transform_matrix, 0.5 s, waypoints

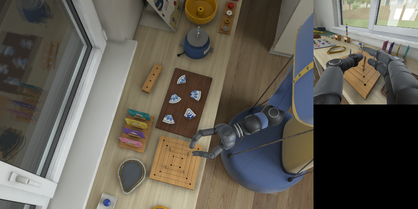R 460 238 103, 86 51 -8, 52 -85 6, 13, tips 0 -19 177, 15 16 178, -15 17 179. Camera 506 577 1625, 9 -32 -94, -99 -15 -5
matrix: 0.037 0.517 0.855 0.460 0.091 -0.854 0.512 0.238 0.995 0.059 -0.079 0.103; gripper: 0.013; thumb: 0.000 -0.019 0.177; index: 0.015 0.016 0.178; middle: -0.015 0.017 0.179

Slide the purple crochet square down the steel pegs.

matrix: -0.379 0.632 0.676 0.466 0.312 -0.600 0.737 0.234 0.871 0.490 0.030 0.143; gripper: 0.012; thumb: 0.000 -0.018 0.177; middle: -0.015 0.016 0.179
